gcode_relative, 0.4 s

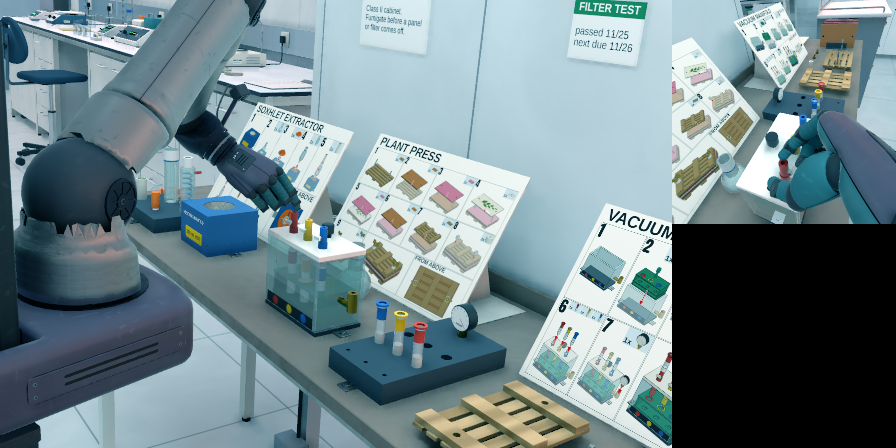R 582 187 976, 65 -14 -75, -18 -98 3, 11, tips 15 28 124, 15 66 126, 6 43 73, -10 41 64, -22 40 58. Base. Camera -375 -707 1340, 74 61 -29, 65 -76 7

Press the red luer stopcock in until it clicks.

G91 G1 X-0.1 Y1.2 Z-0.3 A0.0 B0.0 C0.0 S11.5
M100 (ring) 0.0 -1.0 1.6
